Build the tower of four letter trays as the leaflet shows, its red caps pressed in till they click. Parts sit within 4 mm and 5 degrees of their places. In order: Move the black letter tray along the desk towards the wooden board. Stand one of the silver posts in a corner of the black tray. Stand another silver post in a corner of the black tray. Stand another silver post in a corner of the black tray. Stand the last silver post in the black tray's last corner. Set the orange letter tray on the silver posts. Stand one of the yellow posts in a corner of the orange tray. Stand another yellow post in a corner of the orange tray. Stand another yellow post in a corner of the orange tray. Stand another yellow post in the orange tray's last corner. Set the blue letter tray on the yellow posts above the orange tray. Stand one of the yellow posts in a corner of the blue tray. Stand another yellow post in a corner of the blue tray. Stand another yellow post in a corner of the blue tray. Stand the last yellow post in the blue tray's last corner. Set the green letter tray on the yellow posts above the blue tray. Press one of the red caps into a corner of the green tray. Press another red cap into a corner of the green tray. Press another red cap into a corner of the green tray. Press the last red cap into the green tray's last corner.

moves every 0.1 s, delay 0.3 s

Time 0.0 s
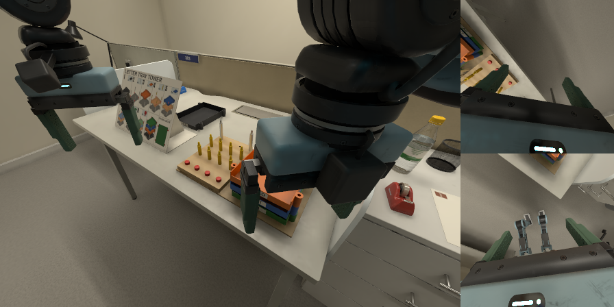C537 R520551280500600500599500517110e595512291 L440551318501600499401501484110e393510259 E491537

hold
R500498500e499502502 L500498500
R500494500e496507507 L500493500e498506504
R500488500e493508509 L500487500e498507507
R500483500e493503508 L500483500e499502506
R500478499e492497506 L500478499e501495505
R500474499501500500500e492493505 L500474499e503492504
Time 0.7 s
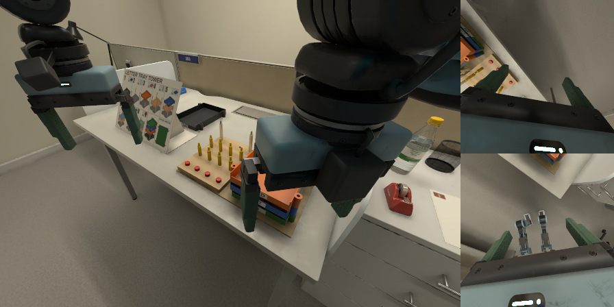C537 R520551281500600500599500517110e594515293 L440551319501600500401501484110e393512261 E491537

R500473500e492491503 L500473500e504490504
R500476500e494489502 L501476500501500500500e503488503
R500479500e496488501 L501479500e502487501
R500478500e496486500 L500477499e503485501
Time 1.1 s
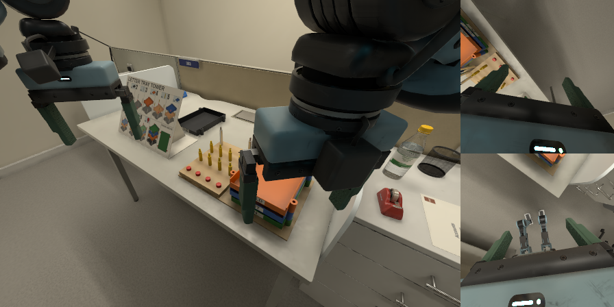C537 R520549283500600501599500517110e591524298 L440549321501600500401501484110e393520265 E491537

R500478500e496485499 L499477499e504484501
R500479500e497486499 L500479500e504485501
R500480499e497486499 L500480500e504485501
R500478500e497484498 L501477500e505483500
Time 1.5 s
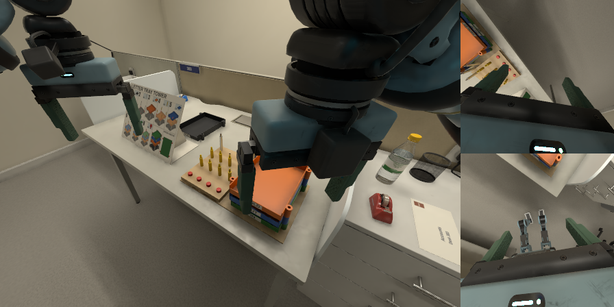C537 R519549286500600501599500517110e588528301 L439548324501600501401501484110e394524269 E491537

R500479500501500500500e498484497 L500479500e504483499
R500478499e498483496 L500478499e505483498
R500478499e500480494 L500477499e505482498
R500479500e501479493 L500478500e507482498
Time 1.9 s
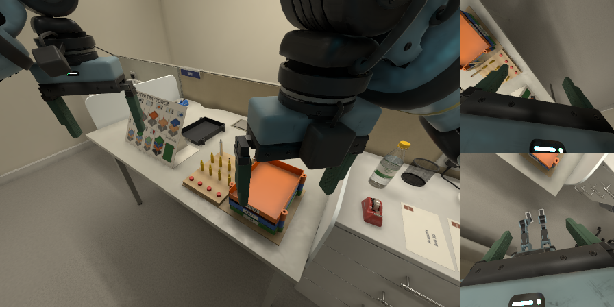C537 R519550289500600501599500517110e586532304 L439549327501600501401501484110e395527272 E491537

R500482500e502482493 L500483500e506483497
R500484501e502483492 L500485500e506484496
R500487501499500500500e504483490 L500488501e507484495
R500493501e504489492 L500495502499500500500e506489496
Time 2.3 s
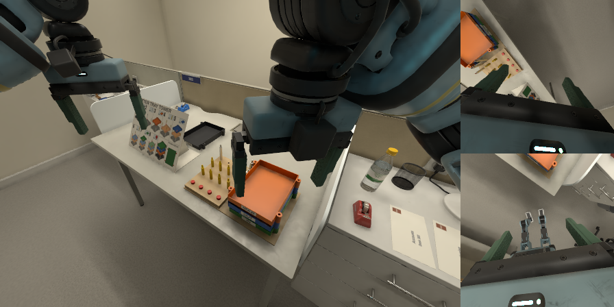C537 R518551294500600502599500517110e585534308 L438550333501600501401501484110e397530277 E491537

R500499502499501500500e502497496 L500502502
L500505501499500500500
R500499501500500500500
L500497499500500500500
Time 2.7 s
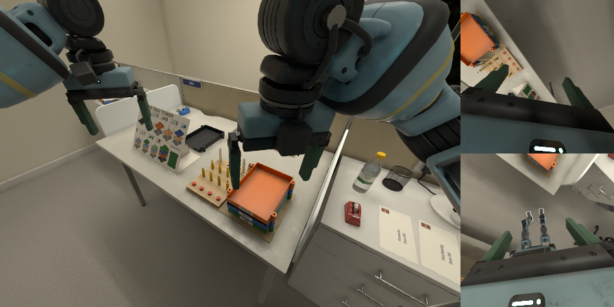C537 R516556302500600500599500517110e585537311 L437556340501600500401501484110e398533282 E491537

L500497499
hold
B500501499
B501502497
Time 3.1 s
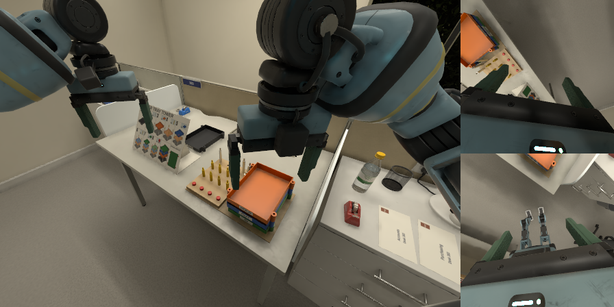C537 R517557302500600500599500517110e585538311 L437557340501600499401501484110e399534282 E491537

B501504495
B501506494
B502508492
B503509489
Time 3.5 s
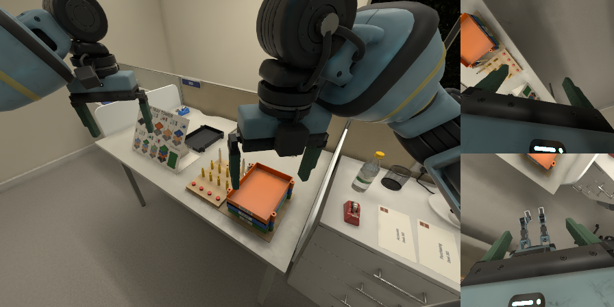C537 R517557302500600500599500517110e585538311 L437557340501600499401501484110e399534282 E491537

B503511487
B503512486
B503514484
B504516482
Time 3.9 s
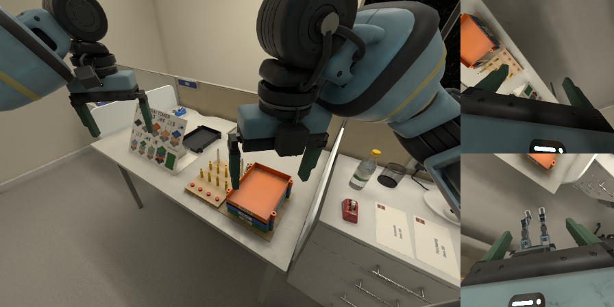C537 R517557302500600500599500517110e585538311 L437557340501600499401501484110e399534281 E491537

B505517480
B505519478
B505520476
B506522475
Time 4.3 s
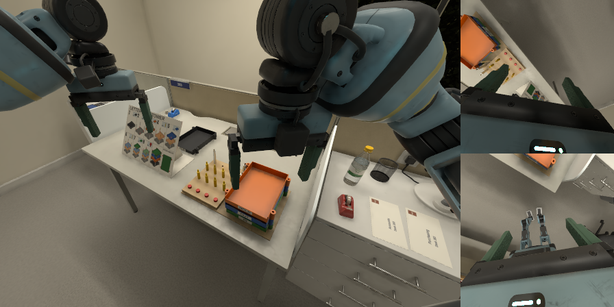C537 R517557302500600500599500517110e585538311 L437557340501600499401501484110e399534281 E491537

B507523473
B507524471
B507526470
B507527469
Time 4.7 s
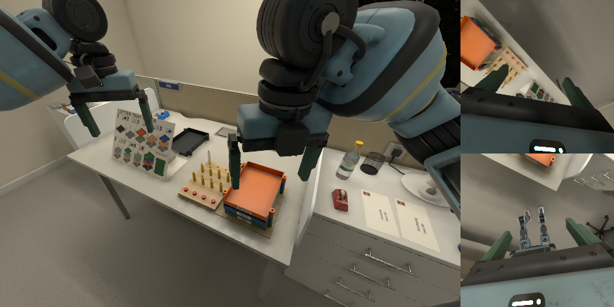C537 R517557302500600500599500517110e585538311 L437557340501600499401501484110e399534281 E491537

B508528467
B508530466
B509531464
B509532463
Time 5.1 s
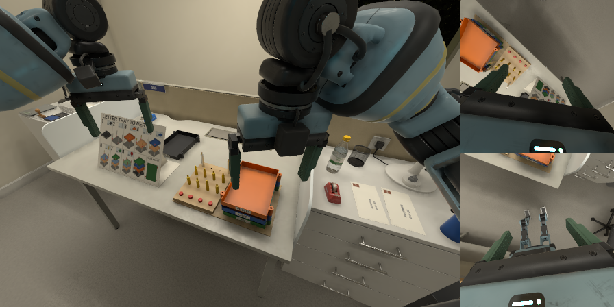C537 R517557302500600500599500517110e585538311 L437557340501600499401501484110e399534282 E491537

B509533462
B509534461
B510534459
B511535458
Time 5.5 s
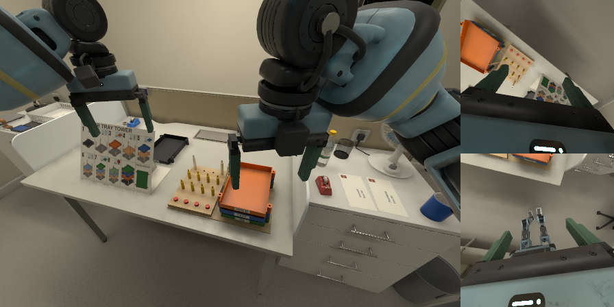C537 R517557302500600500599500517110e586538312 L437557340501600499401501484110e400534280 E491537

B511536458
B510537457
B510538456
B511538455
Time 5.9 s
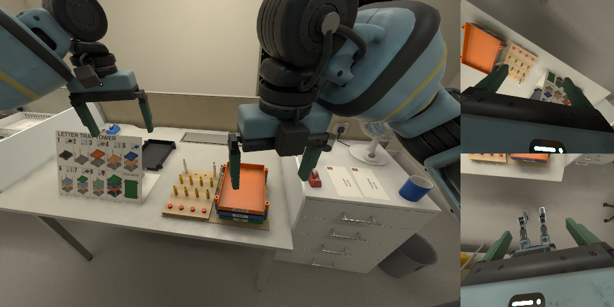C537 R517557302500600500599500517110e585538312 L437557340501600499401501484110e400534280 E491537

B512539455
B512539455
B511539454
B511539454
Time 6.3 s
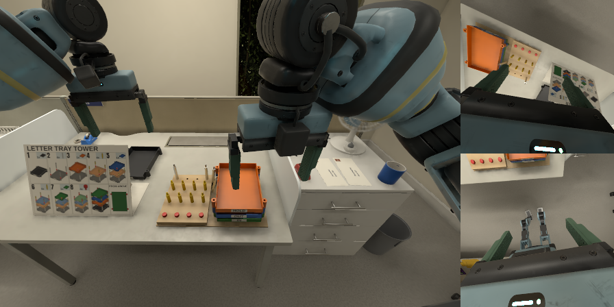C537 R517557302500600500599500517110e586538312 L437556340501600499401501484110e400534280 E491537

B512540453
R500500500 B512540453
B512540453
B511540454
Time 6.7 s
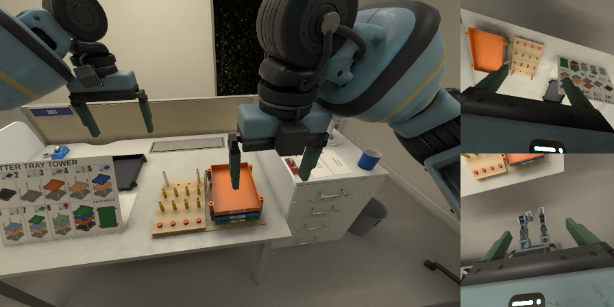C537 R517557302500600500599500517110e585538312 L437557340501600499401501484110e400534280 E491537

B511540453
B512540453
B512540454
B511540454
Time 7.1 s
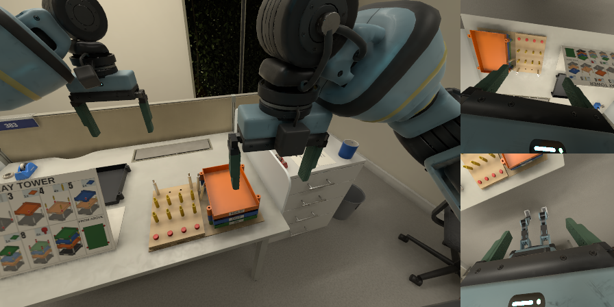C537 R517557302500600500599500517110e586538312 L437557340501600499401501484110e400534280 E491537

B511539454
B511538455
B511538456
B511538456
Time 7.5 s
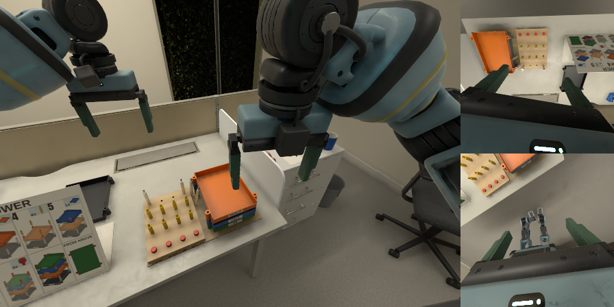C537 R517557302500600500599500517110e585538310 L437557340501600499401501484110e399534282 E491537

B511537457
B511536458
B510535459
B510534460
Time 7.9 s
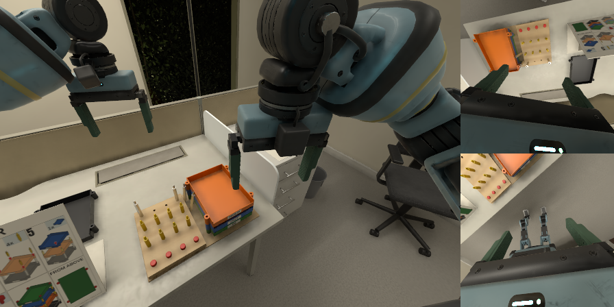C537 R517557302500600500599500517110e586538312 L437557340501600499401501484110e400534280 E491537

B509534461
B509533462
B509532463
B509530464
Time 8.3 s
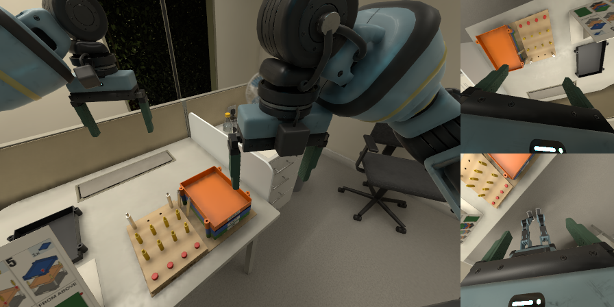C537 R517557302500600500599500517110e585538312 L437557340501600499401501484110e400534280 E491537

B508529466
B508528467
B508527468
B507526470
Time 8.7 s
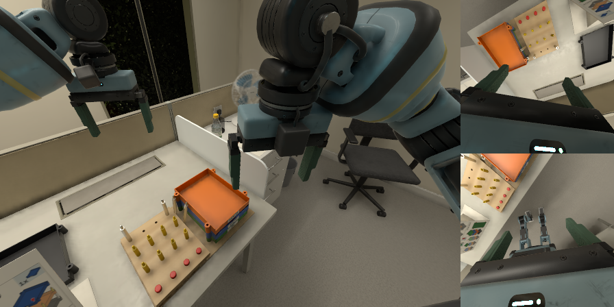C537 R517557302500600500599500517110e586538311 L437557340501600499401501484110e400534280 E491537

B506525472
B506523473
B506521475
B506520477
